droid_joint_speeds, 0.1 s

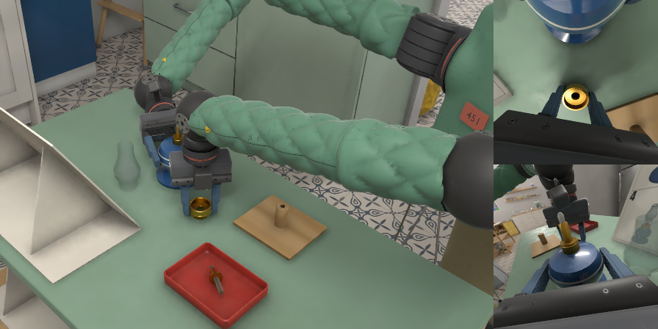R joints 107 81 -122 112 -3 45 -102, 674 -363 56, 23 96 -17, 97 -24 0, 88. L joints 107 3 -108 91 107 -73 147, 699 -241 19, -1 0 -100, -90 43 1, 44. Torso joints 449. Camera 1161 485 761, -50 -63 -59, -81 58 6

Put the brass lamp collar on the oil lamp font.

[0.00, 0.00, 0.00, 0.00, 0.00, 0.00, 0.00, 0.33, 0.14, 0.00, 0.11, -0.02, 0.10, -0.11, 0.28, 0.71, 0.000]
